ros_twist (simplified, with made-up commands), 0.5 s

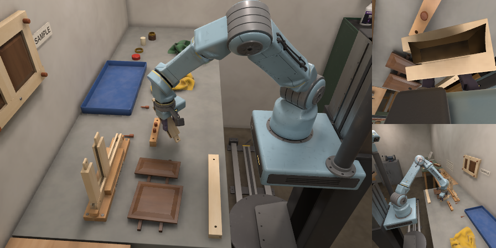R 508 66 94, -2 -2 -100, -66 -75 3, 35. Base. Camera 408 843 745, 3 -77 -63, -100 -6 2

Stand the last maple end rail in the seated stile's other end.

twist: {linear: {x: 0.173, y: 0.054, z: 0.057}, angular: {x: -0.21, y: -0.72, z: 0.80}}
gripper: {position: 0.000}
cmd_vel: {linear: {x: 0.000, y: 0.000}, angular: {z: 0.000}}
